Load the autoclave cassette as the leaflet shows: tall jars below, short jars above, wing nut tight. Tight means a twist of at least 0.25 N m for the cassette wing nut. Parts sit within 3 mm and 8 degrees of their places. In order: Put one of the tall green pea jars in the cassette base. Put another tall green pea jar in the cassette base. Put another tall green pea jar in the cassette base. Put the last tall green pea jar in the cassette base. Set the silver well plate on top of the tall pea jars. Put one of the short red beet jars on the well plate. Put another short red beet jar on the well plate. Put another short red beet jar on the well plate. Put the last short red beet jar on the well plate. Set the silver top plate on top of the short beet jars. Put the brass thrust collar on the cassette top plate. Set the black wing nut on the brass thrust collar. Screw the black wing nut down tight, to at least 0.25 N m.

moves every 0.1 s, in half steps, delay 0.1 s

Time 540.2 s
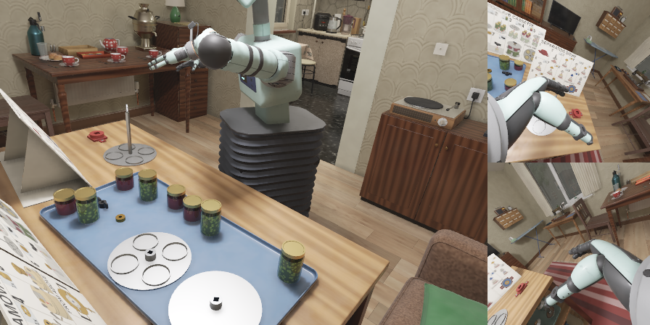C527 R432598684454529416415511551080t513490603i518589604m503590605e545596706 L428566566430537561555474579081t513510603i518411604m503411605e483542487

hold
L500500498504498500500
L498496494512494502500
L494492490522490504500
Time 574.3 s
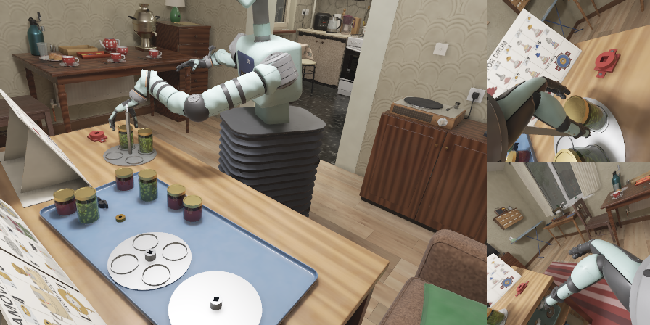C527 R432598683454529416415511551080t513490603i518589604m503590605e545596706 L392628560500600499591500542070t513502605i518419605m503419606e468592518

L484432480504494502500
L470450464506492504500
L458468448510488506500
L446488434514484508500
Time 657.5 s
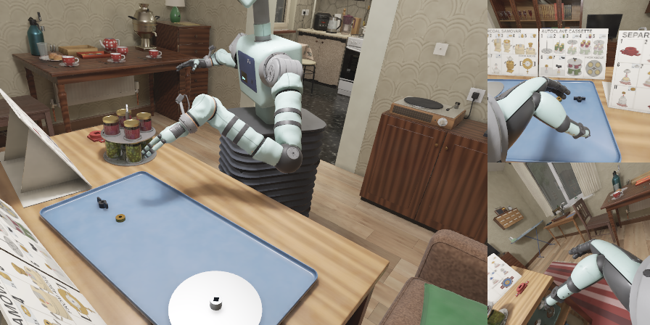C527 R432598683454529416415511551080t513490603i518589604m503590605e545596706 L440614480432571518526500596070t513502605i518419605m503419605e543616484

L556524410498470498500e544494502
L556524412500470498500e538496504
L556524410500470498500e532496504
L556524410498470498500e528494504
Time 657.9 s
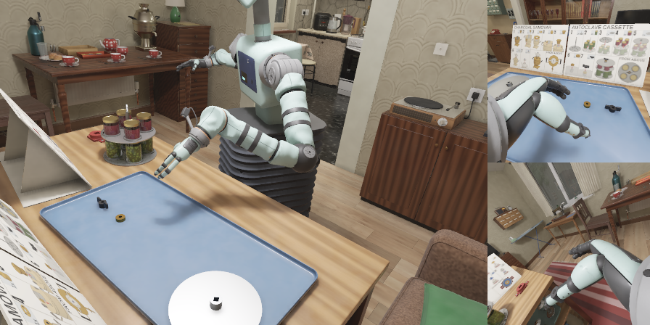C527 R432598683454529416415511551080t513490603i518589604m503590605e545596706 L452619460431572503505500600070t513502605i518419605m503419605e553615484

L556524410498468498500e522496504
L556524412500468500500e516496504
L554524412500470500500e512496502
L556524410500470498500e506496498
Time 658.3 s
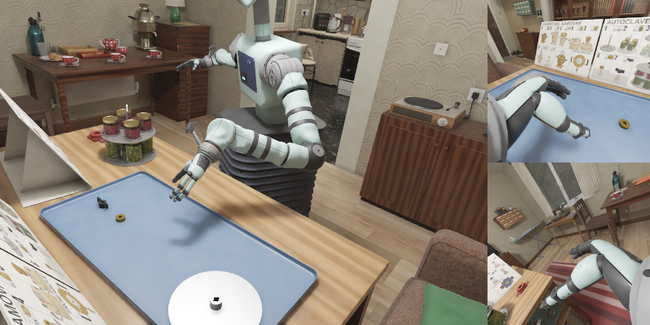C527 R432598683454529416415511551080t513490603i518589604m503590605e545596706 L464623440432573488483500598070t513502605i518419605m503419605e559614485

L556524410498470498500e500496496
L554524412498470498500e496496494
L554522412500470498500e490494492
L554522410500470498500e484492488
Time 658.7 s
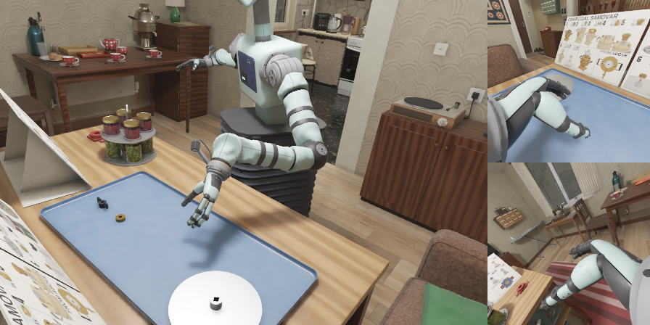C527 R432598683454529416415511551080t513490603i518589604m503590605e545596706 L476628420437573474462500592070t513502605i518419605m503419605e560613485

L554522410500468498500e480490486
L554524412500468498500e476490484
L554524412498470498500e472488482
L552522416498472500500e468484480
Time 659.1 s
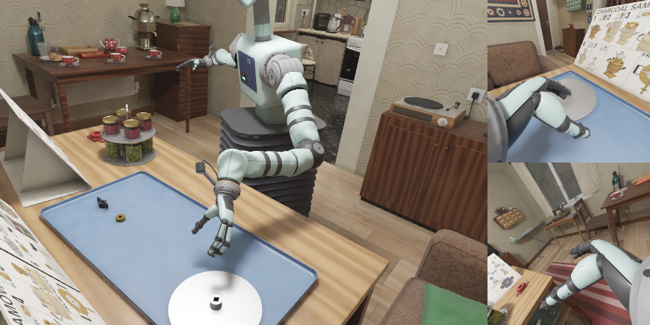C527 R432598683454529416415511551080t513490603i518589604m503590605e545596706 L487632400445574461442500582070t513502605i518419605m503419605e556611482

L548520422500474500500e464482478
L540516436500478498500e464482480
L530512454500482498500e470484484
L516508476
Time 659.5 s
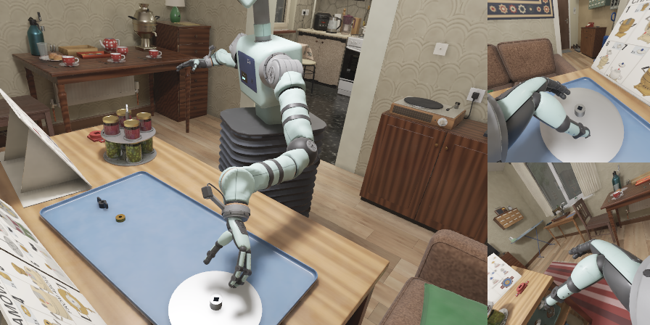C527 R432598683454529416415511551080t513490603i518589604m503590605e545596706 L498636383453574452428500570070t513502605i518419605m503419605e549607478

hold
hold
hold
hold
hold
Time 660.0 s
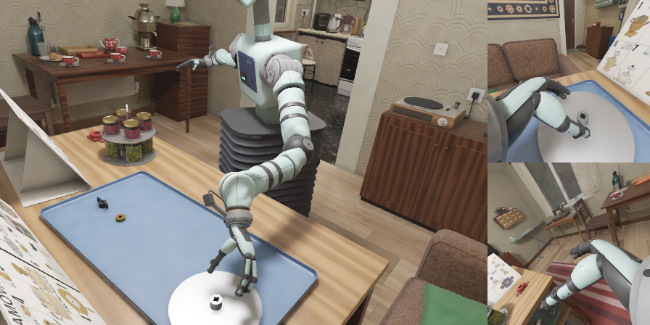C527 R432598683454529416415511551080t513490603i518589604m503590605e545596706 L500637380456575450425500566070t513502605i518419605m503419605e547606476

hold
L500502502
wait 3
L498506498t500495500i500506500m500505500
L496512496t500490500i500511500m500511500
L494516496t500489500i500512500m500512500
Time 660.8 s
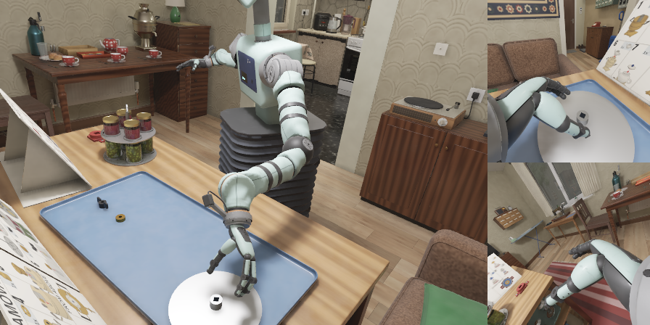C527 R432598683454529416415511551080t513490603i518589604m503590605e545596706 L499638379456575450425500566065t513500605i518422605m503422605e545606476

L494520494498498500500t500490500i500510500m500511500
L494520494t500497500i500505500m500505500
L494520494t500497500i500503500m500504500
L494522494t500497500
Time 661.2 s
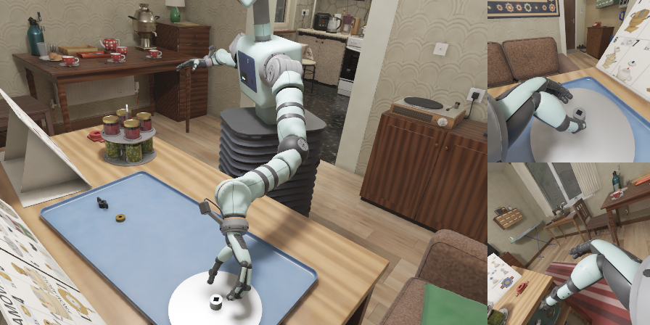C527 R432598683454529416415511551080t513490603i518589604m503590605e545596706 L498642378456574449425501566044t513490605i518433605m503433605e542607476

L494522494i500501500
L496520494i500503500m500502500
L496514494t500492499i500507499m500503499
L498508496t500499500i501500500m500499500
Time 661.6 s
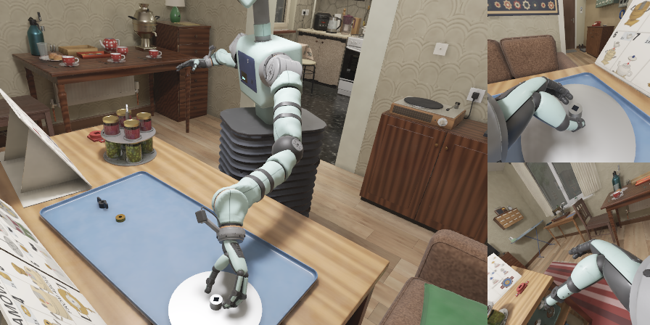C527 R432598683454529416415511551080t513490603i518589604m503590605e545596706 L496646376456574449425500566040t513488605i518435605m504435605e538606476

L500504500i500498500m500499500
hold
Lm500499500
Lt500497500i500503500m500502500
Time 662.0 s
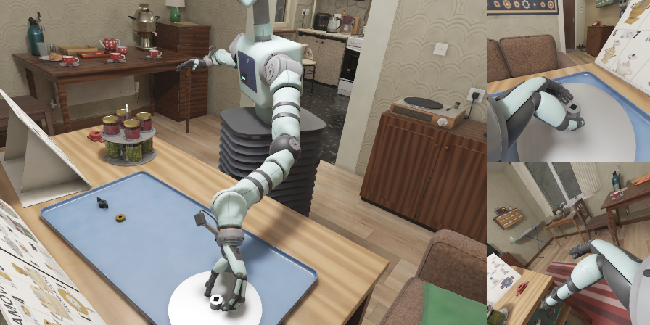C527 R432598683454529416415511551080t513490603i518589604m503590605e545596706 L496647376456574449425500566038t513486605i518435605m504436605e537606476

Lt500491500i500509500m500508500
Lt500487500i500512500m500512500
Lt500496500i500504500m500504500
Lt500494498i500503499m500501499
Lt501490497i500505498m500500499
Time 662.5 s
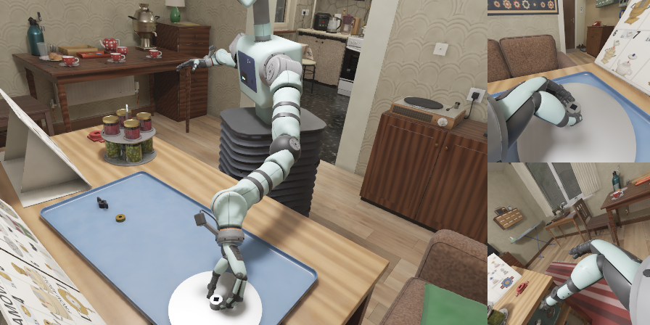C527 R432598683454529416415511551080t513490603i518589604m503590605e545596706 L496647376456574449425501566022t513478605i518443606m504444605e537606476

L500500500t501491498
L500492502t501494499i500504499
L498484508500502502500t501493498i500505499m500502500
L490476522500506502500t501491498i499506499
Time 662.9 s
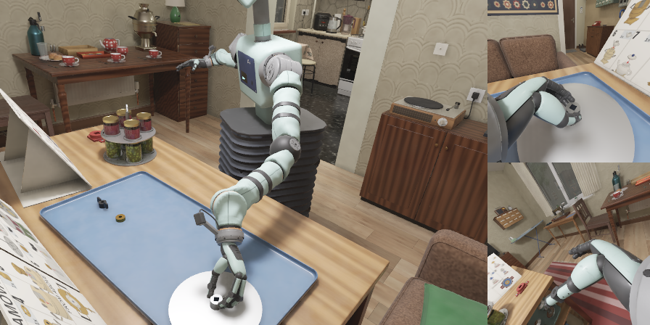C527 R432598683454529416415511551080t513490603i518589604m503590605e545596706 L496646376456574450425500566020t513476604i518445605m504442605e538606476

L480472538500512500500m500504499
L466468556500518500500t500497499i500501500m500503499
L456468572500522500500t500499500i500501500m500502500e546514516
L452470582500526500500t500499500i500501500m500502500e544512516
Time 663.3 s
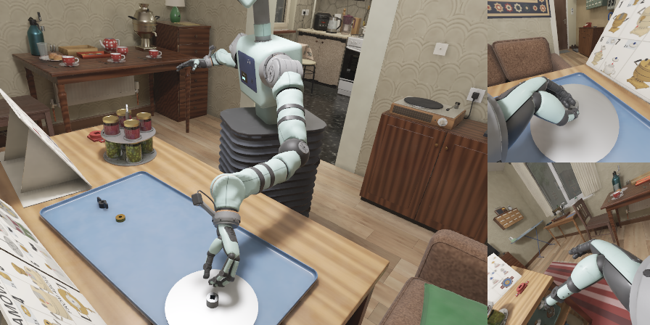C527 R432598683454529416415511551080t513490603i518589604m503590605e545596706 L490639386451574454432500573009t514469602i517449604m504445604e544609478

L450470586500528500500t499505502i500499501m500503501e536512516
L448468586500528502500t500501501i500500501m500500501e526510514
L452470582500526502500t499504502i500499501m500500501e518508510
L472484550500516500500t500499500i500501500m500501500e510502504
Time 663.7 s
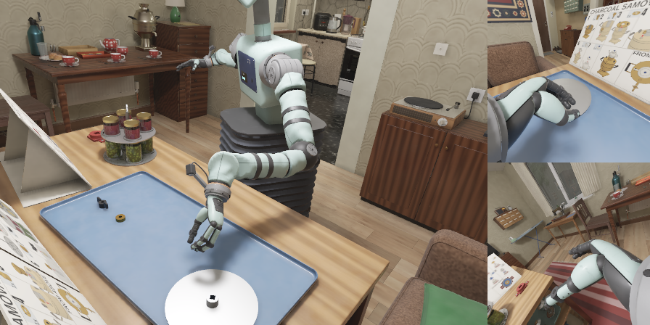C527 R432598683454529416415511551080t513490603i518589604m503590605e545596706 L479632405443574464448501585011t513471604i517449605m504447605e552612482

L490496516t500502501i500499500
hold
hold
L512504488500494500500t500503500i500498500m500498500
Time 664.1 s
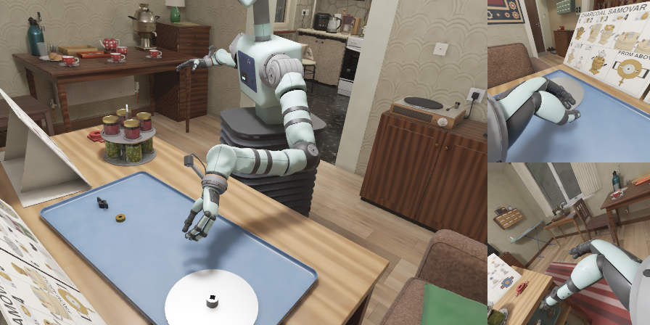C527 R432598683454529416415511551080t513490603i518589604m503590605e545596706 L476631409441574467452501588012t513473605i517448605m504448605e553613483

L524508472500490500500t500508500i500493500m500493500
L534512458500484500500t500513500i500488500m500487500
L544514448500480500500i500489500
L550514440500478500500e490486488
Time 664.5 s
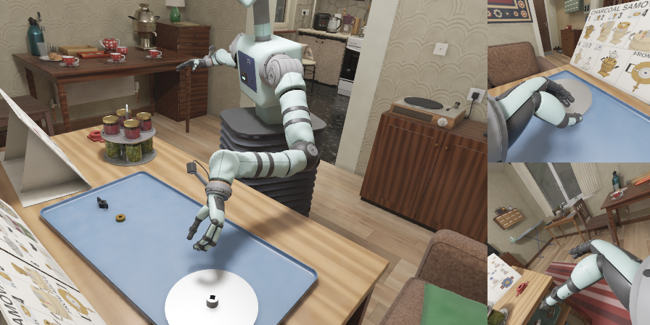C527 R432598683454529416415511551080t513490603i518589604m503590605e545596706 L482633401445574462444500583029t513481605i517440605m504439605e552613482

L552516436500476500500e486482484
L550516438500476500500e482484484
L546514444500478500500t500501500e480486484
L538512456500482500500e480486486
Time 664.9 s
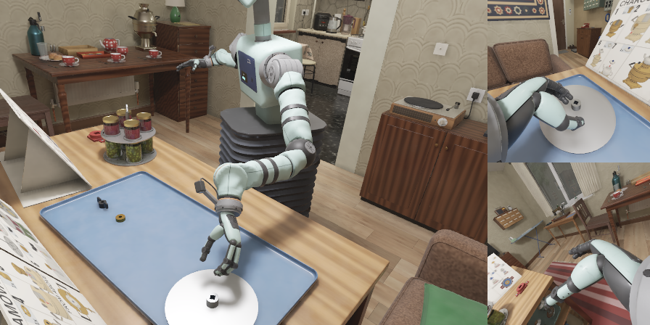C527 R432598683454529416415511551080t513490603i518589604m503590605e545596706 L493636387452574454431500572038t513486605i517435605m504435605e549610479

L528508468500486500500
L516504482
L506502496498496500500
hold
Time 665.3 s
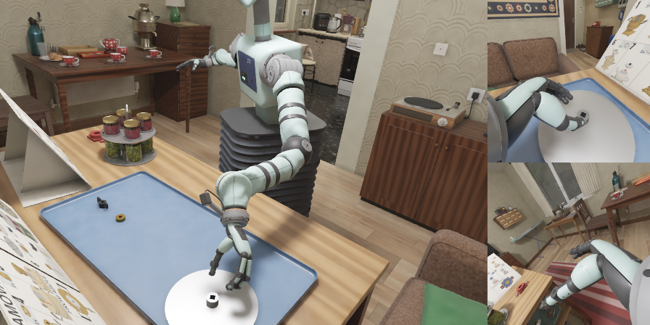C527 R432598683454529416415511551080t513490603i518589604m503590605e545596706 L498638381456574450425500566039t513486605i517435605m504435605e546607477

hold
L494514496
L490528488
L488536486
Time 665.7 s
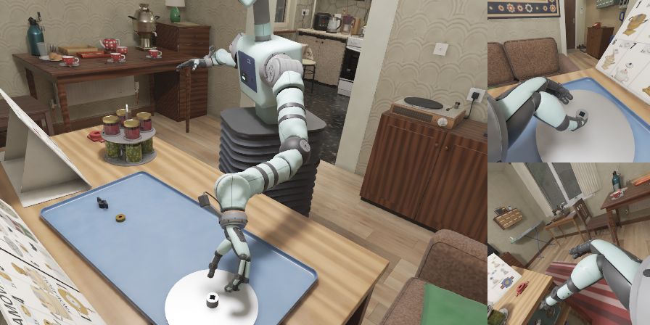C527 R432598683454529416415511551080t513490603i518589604m503590605e545596706 L497640380456574450425500566039t513486605i517435605m504435605e544608477

L486536486
L490530488
L494520494
L498508498
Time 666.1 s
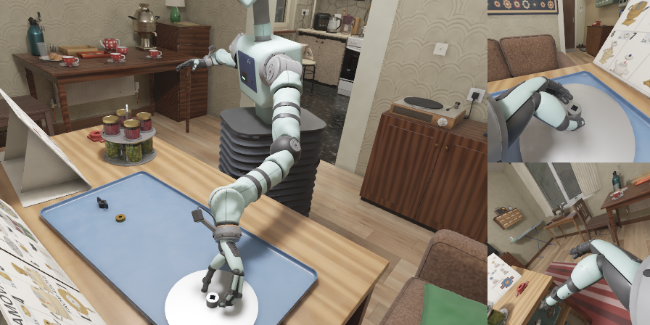C527 R432598683454529416415511551080t513490603i518589604m503590605e545596706 L494647377456574450425500566039t513486605i517435605m504435605e537607476

hold
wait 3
Lt500497500i500502500m500503500
Lt500491500i500508500m500508500
Lt500488500i500511500m500512500
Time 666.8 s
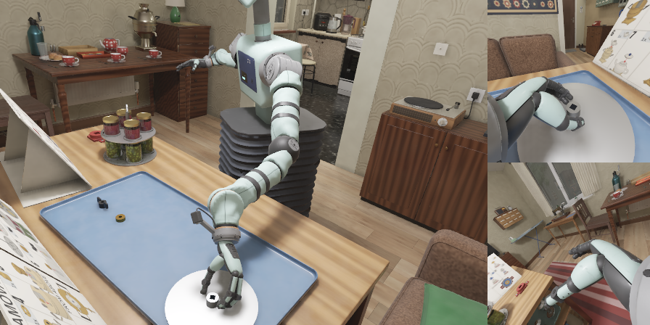C527 R432598683454529416415511551080t513490603i518589604m503590605e545596706 L494647377456574449425500566037t513485605i517436605m504436605e536607476

Lt500492500m500508500
Lt500495499i500503500m500501500
Lt501491497i500505498m500501498
Lt501485495i500508497m500504498
hold
Lt501485496i500510498m500505499
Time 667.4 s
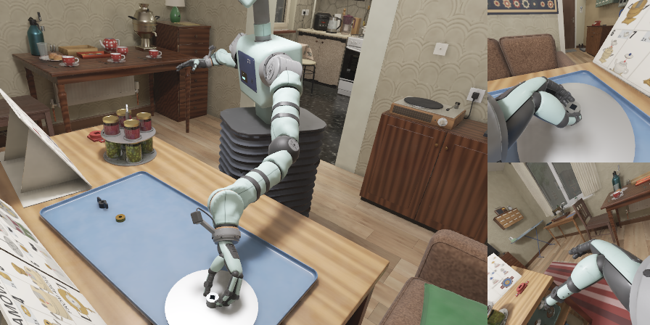C527 R432598683454529416415511551080t513490603i518589604m503590605e545596706 L494647377456574449425500566020t513476604i518443605m504443605e536607476

L500494504t501486496
L498486508500502500500
L488474520500506500500i499510497m500505498
L480468536500510500500
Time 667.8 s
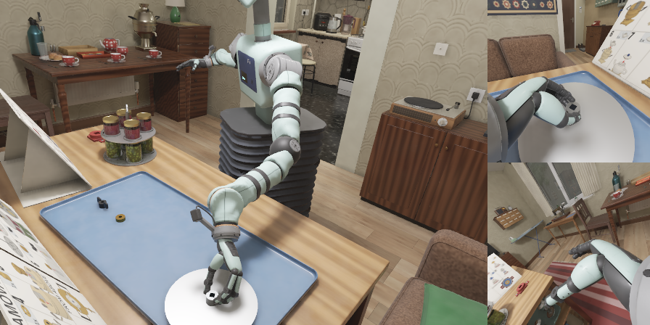C527 R432597683454529416415511551080t513490603i518589604m503590605e545596706 L493645378456574450425500567020t512476604i518444605m503443605e537607477

L470464556500518500500e544512510
L460462572500524500500e546514514
L452464582500526500500e538516516
L450466586500526502500e532514516
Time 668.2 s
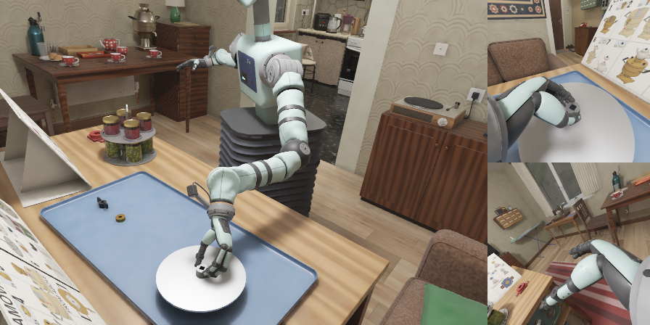C527 R432597683454529416415511551080t513490603i518589604m503590605e545596706 L486638391449575457435500576020t512476604i517444605m503444605e545610479

L450466588500528502500t504486496e526510514
L448466586500528500500e518506510
L448466586500528500500e510506506
L448466588500528500500e506506504
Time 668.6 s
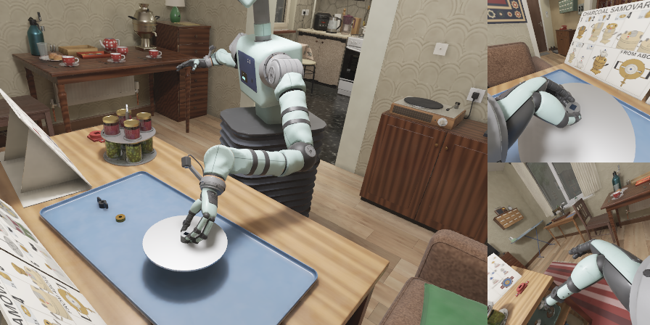C527 R432598683454529416415511551080t513490603i518589604m503590605e545596706 L474631410442574467452500588020t513476604i517444605m503444605e551613483

L448466588502528502500e500502502
L448466586502528502500e494500500
L448466586500528500500e488500498
L448466586500528500500e482500496
